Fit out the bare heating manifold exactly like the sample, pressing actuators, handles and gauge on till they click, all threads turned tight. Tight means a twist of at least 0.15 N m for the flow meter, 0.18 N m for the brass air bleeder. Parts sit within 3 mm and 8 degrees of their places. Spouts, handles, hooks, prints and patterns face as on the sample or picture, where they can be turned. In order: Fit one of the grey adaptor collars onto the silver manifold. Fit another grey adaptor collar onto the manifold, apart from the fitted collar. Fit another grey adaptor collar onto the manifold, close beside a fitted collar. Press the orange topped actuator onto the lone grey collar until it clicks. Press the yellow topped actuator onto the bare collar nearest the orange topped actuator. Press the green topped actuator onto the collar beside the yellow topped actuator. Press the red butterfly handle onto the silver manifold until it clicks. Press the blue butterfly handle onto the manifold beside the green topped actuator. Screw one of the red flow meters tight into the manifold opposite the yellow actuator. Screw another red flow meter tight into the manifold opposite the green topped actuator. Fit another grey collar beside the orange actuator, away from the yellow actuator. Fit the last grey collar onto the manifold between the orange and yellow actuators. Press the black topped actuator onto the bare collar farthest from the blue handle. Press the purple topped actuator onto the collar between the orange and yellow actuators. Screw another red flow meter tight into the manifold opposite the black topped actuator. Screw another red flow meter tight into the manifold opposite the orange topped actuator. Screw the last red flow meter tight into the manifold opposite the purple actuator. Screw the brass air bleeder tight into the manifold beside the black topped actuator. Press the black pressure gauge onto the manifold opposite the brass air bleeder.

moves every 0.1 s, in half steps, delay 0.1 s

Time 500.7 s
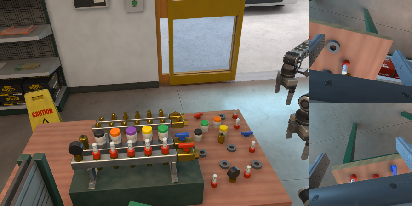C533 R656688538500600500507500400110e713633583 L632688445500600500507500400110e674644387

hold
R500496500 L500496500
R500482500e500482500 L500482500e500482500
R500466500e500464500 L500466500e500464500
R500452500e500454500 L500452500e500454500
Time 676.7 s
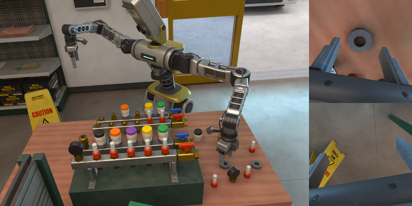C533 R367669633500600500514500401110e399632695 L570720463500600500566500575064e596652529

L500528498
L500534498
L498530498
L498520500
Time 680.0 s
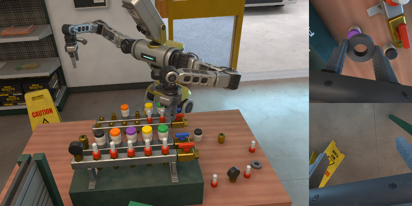C533 R367669633500600500514500401110e399632695 L506680498500600500555500583040e573642509

L404490554500494500500
L404490554e408468470
L404490554500496502500
L404490556500494502500
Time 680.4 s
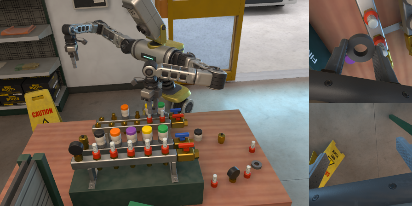C533 R367670633500600500514500401110e399632695 L485678510501600500553500585040e553635502

L404490556
L404490556500496500500
L404492556500496500500e394472510
L404498554500496502500
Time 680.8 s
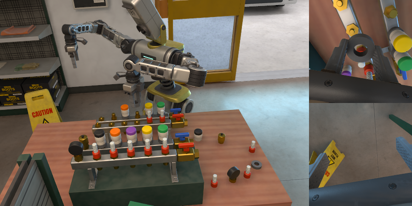C533 R367669633500600500514500401110e399632695 L464676521501600500550500587040e529630501

L406508553500496502500
L407520551500496502500
L417544546500496502500
L432566538
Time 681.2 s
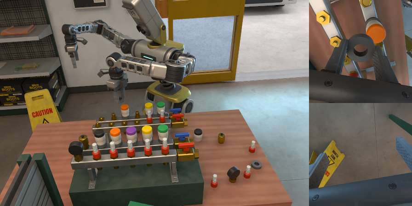C533 R367669633500600500514500401110e399632695 L443679533500600500547500588040e508630507

L457580525500498500500
L477582513500498500500
L492564503500498502500
L500542498
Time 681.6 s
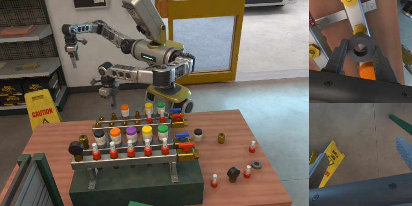C533 R367670633500600500514500401110e399632695 L435695537501600500545500589040e501638508

L502520498
hold
hold
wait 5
L500504498
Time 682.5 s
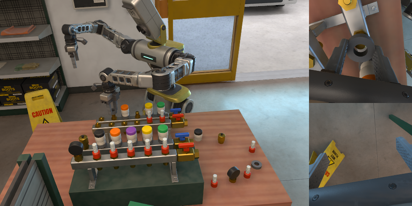C533 R367669633500600500514500401110e399632695 L435699537500600500545500589040e501639508

L500508498
L502510500
L502510500
L500512500
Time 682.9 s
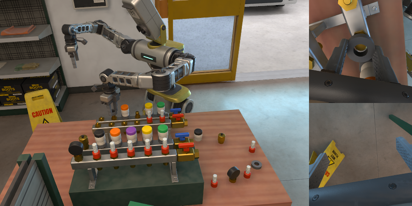C533 R367669633500600500514500401110e399632695 L435701537500600500545500589040e501640508

L500512500
L500510500
hold
hold
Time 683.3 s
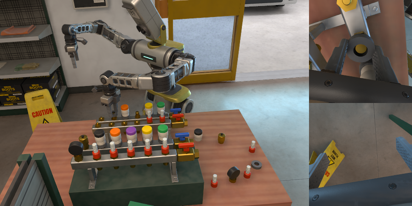C533 R367669633500600500514500401110e399632695 L435703537500600500545500589040e501641508

hold
L500508500
L500516500
L500520500
L500518500
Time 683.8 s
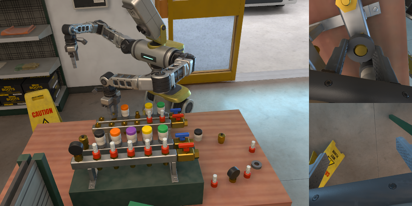C533 R367669633500600500514500401110e399632695 L435706537500600500545500589040e501642508

L500512500
L500508500500500500512
hold
hold
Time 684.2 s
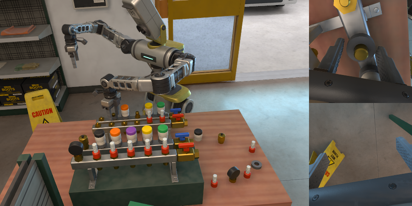C533 R367669633500600500514500401110e399632695 L435708537500600500545500589052e501643508

hold
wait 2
L500480500
L502456498500500500512
L503430490e510458501
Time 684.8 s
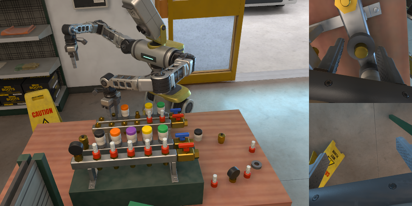C533 R367670633500600500514500401110e399632695 L435703537500600500545500589064e501641507

L505412477
L515412456
L525426437
L539446421
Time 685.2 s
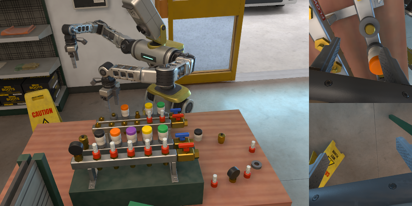C533 R367670633500600500514500401110e399632695 L439686528500600500545500589064e508633506

L551464416
L565484418
L574498425
L585510436
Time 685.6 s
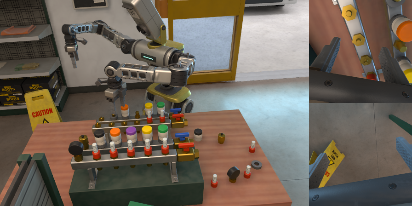C533 R367670633500600500514500401110e399632695 L452681511499600500545500589064e524633501

L592518445
L598522456e598514495
L599524464500498498500
L601522470
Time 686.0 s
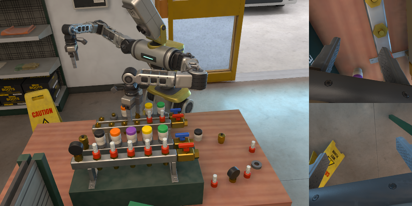C533 R367669633500600500514500401110e399632695 L476686500500600500544500590064e545637500

L604522474
L604522478
L605522482
L605522482
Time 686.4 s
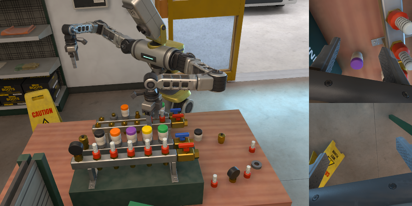C533 R367670633500600500514500401110e399632695 L498691496500600500544500590064e567642506

L605520482
L604520480
L604522478
L604522478
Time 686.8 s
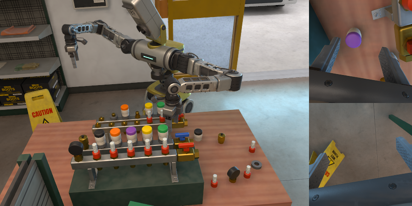C533 R367669633500600500514500401110e399632695 L518695492500600500544500590064e585648518

L604522476
L601520472e552522562
L601520470e543526557
L601522468e536520552
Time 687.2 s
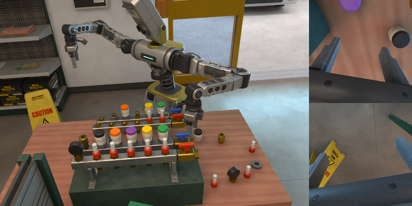C533 R367669633500600500514500401110e399632695 L541699487500600500544500590064e597653531

L601524466
L601522464
L598520462
L598522460e511506521
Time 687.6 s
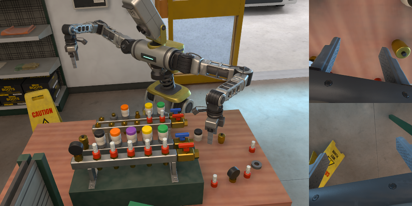C533 R367669633500600500514500401110e399632695 L563704479500600500544500590064e602655540

L598522458e505506511
L598522458e500506502
L598524458
L596528457
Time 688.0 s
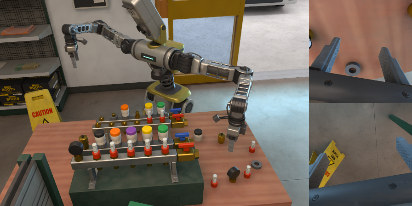C533 R367669633500600500514500401110e399632695 L584709471500600500544500590064e602655540

L592532457
L582534458
L568536466
L546532477
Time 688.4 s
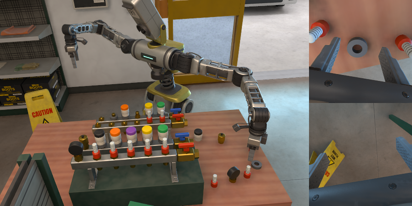C533 R367669633500600500514500401110e399632695 L602716463500600501544500590064e599654534

L523526487
L507514495
hold
hold
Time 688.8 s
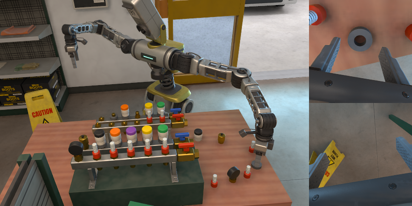C533 R367669633500600500514500401110e399632695 L606720461500600500544500590064e598653532

hold
hold
L498502500
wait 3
L500514500
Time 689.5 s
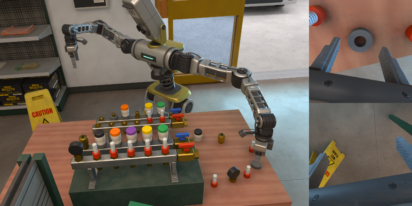C533 R367669633500600500514500401110e399632695 L605720461500600500544500590064e598653532

L500528500e498508496
L500534500
L500530498
L498520498
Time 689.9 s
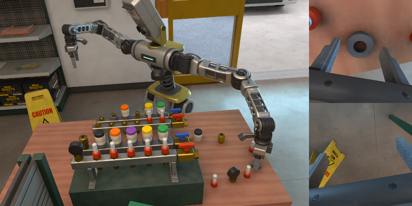C533 R367669633500600500514500401110e399632695 L605727461500600500544500590064e597654531

L500510500500500500460
L500504500500500500460
L500504500500500500460
L500502500500500500490
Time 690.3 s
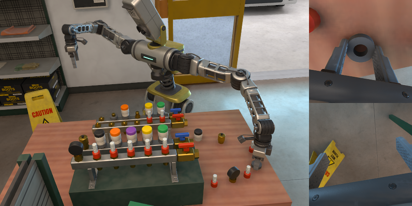C533 R367670633500600500514500401110e399632695 L605728461500600500544500590040e596654530

L500502500500500500490
L500502500500500500490
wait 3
L498484502
L495462505
L479436512
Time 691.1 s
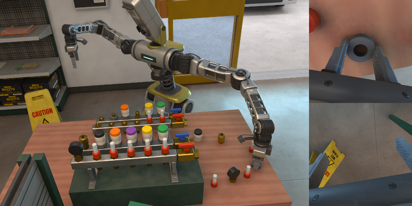C533 R367669633500600500514500401110e399632695 L605726461500600500544500590040e598654532

L460420523
L443422533e521510538
L428434541
L419448546
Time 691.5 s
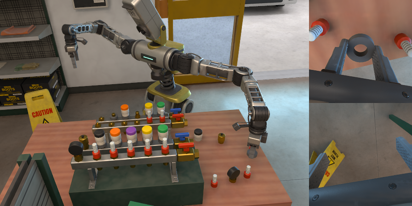C533 R367669633500600500514500401110e399631695 L595710467500600499544500590040e602655540

L415458552
L410464553
L408468553e505506511
L408472553e500506500
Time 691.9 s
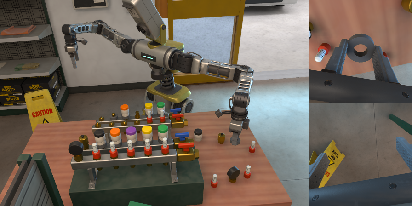C533 R367670633500600500514500401110e399632695 L577700477501600499544500590040e604655544

L408472553e497506494
L406472553
L406474555
L406474555
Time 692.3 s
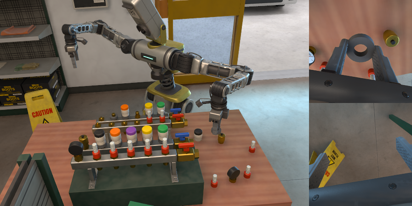C533 R367669633500600500514500401110e399632695 L557694488501600499544500590040e603655541

L408472553
L408472553
L408474553
L408472553
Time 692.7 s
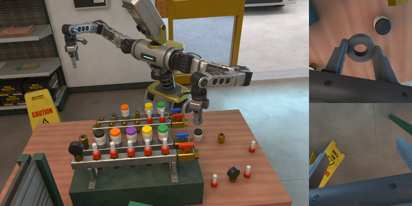C533 R367669633500600500514500401110e399632695 L537688499501600499544500590040e597652531

L408472553
L408472555
L408472553
L408472553e418462437
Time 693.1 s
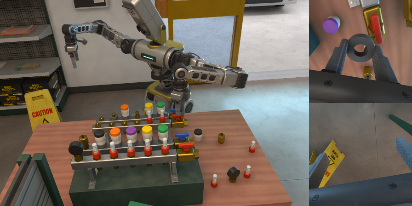C533 R367669633500600500514500401110e399632695 L517682511501600500544500590040e584646516

L410472553
L410472553
L408474553
L408480553
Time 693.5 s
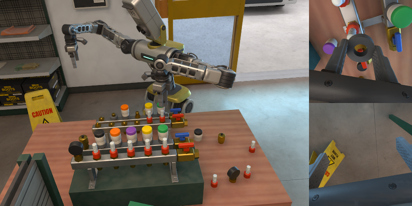C533 R367669633500600500514500401110e399632695 L497676522501600500544500590040e562637505

L410488553
L411508551e390470489
L415530548
L430556540
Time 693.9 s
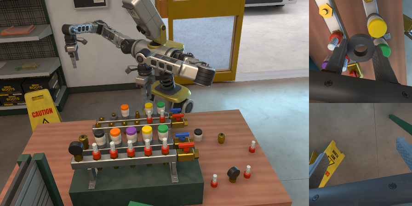C533 R367669633500600500514500401110e399632695 L478676533501600500544500590040e539631501

L447576530
L468584518
L483582510
L492564503
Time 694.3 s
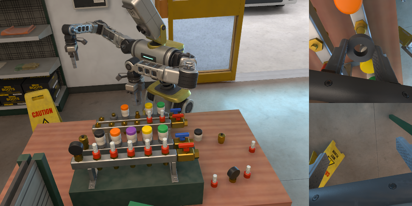C533 R367670633500600500514500401110e399632695 L468692539501600500544500590040e528637500

L498540500
L500520500
hold
hold
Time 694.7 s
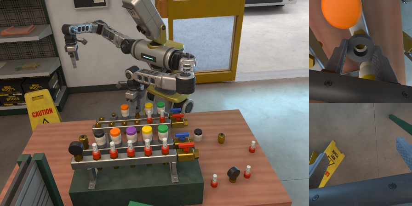C533 R367669633500600500514500401110e399632695 L467699539500600500544500590040e527640500

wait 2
L502504498
L502508498
L500510500
L500510500
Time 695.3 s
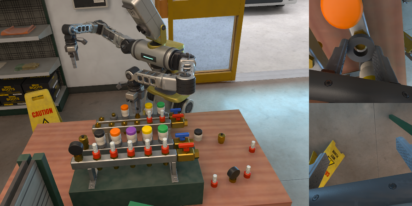C533 R367669633500600500514500401110e399632695 L467700539500600500544500590040e527641500

L500512500e500498500
L500512500
hold
L500502500
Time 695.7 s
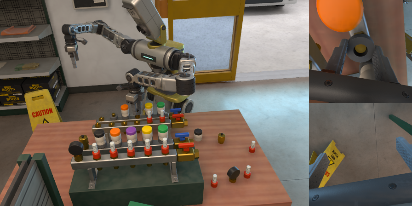C533 R367669633500600500514500401110e399632695 L467703539500600500544500590040e527641500

hold
hold
L500510500
L500518500
L500520500
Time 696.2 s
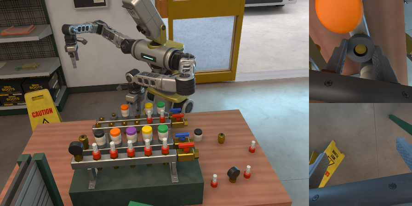C533 R367669633500600500514500401110e399632695 L467704539500600500544500590040e527642499

L500516500
L500512500
L500508500500500500513
hold
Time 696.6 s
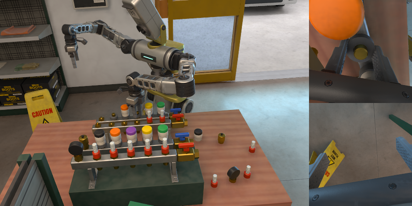C533 R367669633500600500514500401110e399632695 L467707539500600500544500590040e527644499

hold
hold
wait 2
L500480500
L502456500500500500508
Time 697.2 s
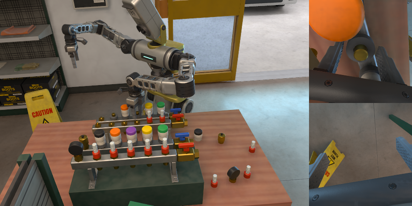C533 R367669633500600500514500401110e399632695 L467707539500600500544500590053e527643499

L508428497500494500500
L515408494500486500500
L533404488500482500500
L554414480500480498500
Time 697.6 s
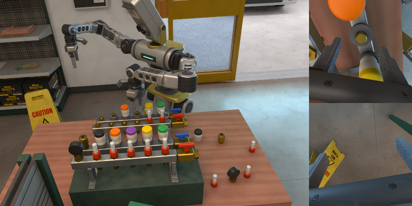C533 R367670633500600500514500401110e399632695 L471688538500600500537500593061e533635500

L575432471500478498500e589474508
L589452467500478500500
L597472465500478500500
L602488462500478498500
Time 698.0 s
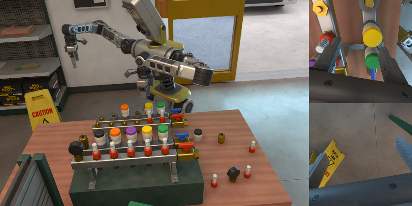C533 R367670633500600500514500401110e399632695 L486677532499600500523500597061e555633503

L604498460500478498500
L604504460500478498500
L604506460500478498500
L602508460500478498500
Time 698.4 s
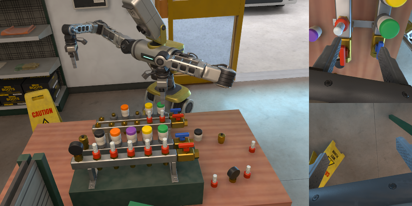C533 R367669633500600500514500401110e399632695 L509677524500600500506500600061e580643514

L602518462500478500500
L600528462500478500500
L593544465500478498500e569550589
L583562466500478498500e557532590
